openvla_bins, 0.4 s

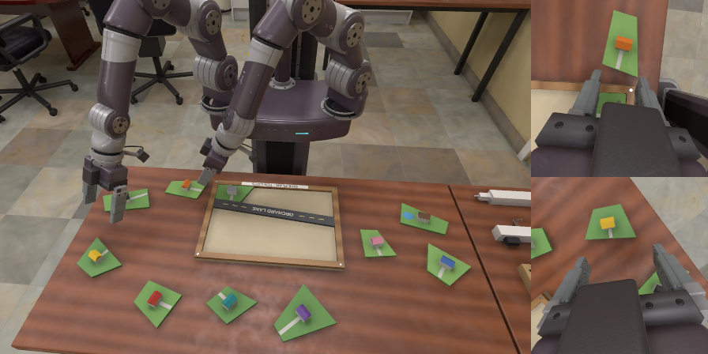R -397 74 769, -26 89 37, -83 -40 39, 94. L -167 -10 892, -47 54 70, 18 -71 68, 52. Base. Camera 725, -1 -69 -73

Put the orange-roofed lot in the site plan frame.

128 128 128 128 128 128 255 94 132 140 130 132 140 140 128 128 128
